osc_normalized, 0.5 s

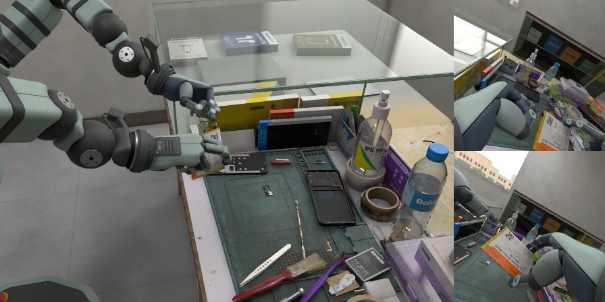R 529 -124 169, 51 29 -81, 86 -25 45, 57, tips 12 5 104, 20 74 105, 5 74 105, -9 36 47. L 555 -33 203, 22 -92 -31, -92 -31 24, 0, tips 18 -37 67, 15 -40 105, 5 -37 62, -8 -34 56. Camera 447 -674 620, 17 78 -61, 98 -21 0

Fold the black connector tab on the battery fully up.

[0.000, 0.000, 0.000, 0.000, 0.000, 0.000, -0.04, 0.000, 0.000, 0.000, 0.000, 0.000, 0.000, 0.000, 0.000, 0.000, 0.000, 0.000, 0.000, 0.035, -0.074, -0.089, 0.000, 0.000, 0.000, 1.00, 0.000, 0.000, 0.000, 0.000, 0.000, 0.000, 0.000, 0.000, 0.000, 0.000, 0.000, 0.000]
